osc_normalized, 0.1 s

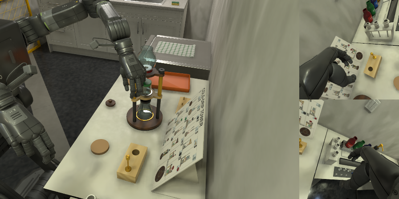R 400 -269 342, 0 0 -100, 94 -34 0, 69, tips 16 5 124, 21 90 125, 4 89 125, -10 40 66, -21 39 60. L 544 60 335, -1 0 -100, -75 66 1, 34, tips 15 -23 125, 23 -71 126, 6 -71 125, -10 -40 66, -22 -39 60. Base. Camera 754 -564 803, -17 78 -61, 97 24 4

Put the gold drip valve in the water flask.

[-0.001, -0.002, 0.000, 0.000, 0.000, 0.000, -0.44, 0.000, 0.000, 0.000, 0.000, 0.000, 0.000, 0.000, 0.000, 0.000, 0.000, 0.000, 0.000, 0.000, 0.000, 0.000, 0.022, -0.088, -0.111, -0.003, 0.000, 0.006, 0.29, 0.000, 0.000, 0.000, 0.000, 0.000, 0.000, 0.000, 0.000, 0.000, 0.000, 0.000, 0.000, 0.000, 0.000, 0.000, 0.000, 0.000, 0.000]
